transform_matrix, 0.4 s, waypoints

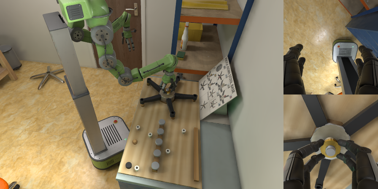R 451 -325 87, 0 0 -100, 99 -15 0, 29, tips 20 -22 145, 18 23 145, -18 21 145, -18 -22 145. L 427 275 164, 0 0 -100, 0 -100 0, 126, tips 18 74 147, 18 -74 147, -18 -74 147, -18 74 147. Base. Camera -169 -1098 991, 33 64 -70, 88 -48 -2
right matrix: 0.147 0.989 0.002 0.451 0.989 -0.147 -0.004 -0.325 -0.004 0.002 -1.000 0.087; gripper: 0.029; thumb: 0.020 -0.022 0.145; index: 0.018 0.023 0.145; middle: -0.018 0.021 0.145; ring: -0.018 -0.022 0.145
left matrix: 1.000 0.000 -0.002 0.427 0.000 -1.000 0.001 0.275 -0.002 -0.001 -1.000 0.164; gripper: 0.126; thumb: 0.018 0.074 0.147; index: 0.018 -0.074 0.147; middle: -0.018 -0.074 0.147; ring: -0.018 0.074 0.147
base: 0.000 0.000 0.000

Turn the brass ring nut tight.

right matrix: 0.289 0.957 0.000 0.451 0.957 -0.289 -0.004 -0.324 -0.004 0.001 -1.000 0.087; gripper: 0.015; thumb: 0.018 0.007 0.131; index: 0.020 -0.019 0.121; middle: -0.016 -0.017 0.124; ring: -0.016 0.019 0.122
